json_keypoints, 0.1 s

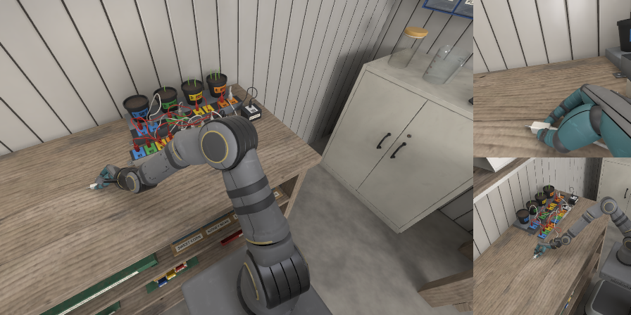R 556 308 10, 17 81 -56, 98 -20 0, 1, tips 13 30 104, 13 49 105, 5 38 52. Base. Head -30 49. Camera 7 119 569, 57 -34 -75, -51 -86 0
{"arm": {"points": [536.2, 210.5, 77.4, 546.1, 309.9, 10.1, 566.3, 305.8, 10.1], "thumb": [13.4, 30.5, 103.8], "index": [13.3, 49.2, 104.8], "middle": [5.5, 38.1, 52.4]}, "base": [0.0, 0.0, 0.000], "head": [-0.532, 0.849]}

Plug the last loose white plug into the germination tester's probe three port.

{"arm": {"points": [534.3, 207.2, 104.8, 543.2, 305.0, 35.1, 562.9, 301.3, 35.3], "thumb": [13.4, 44.5, 98.8], "index": [15.3, 35.2, 99.8], "middle": [5.4, 38.2, 52.4]}, "base": [0.0, -0.1, 0.000]}
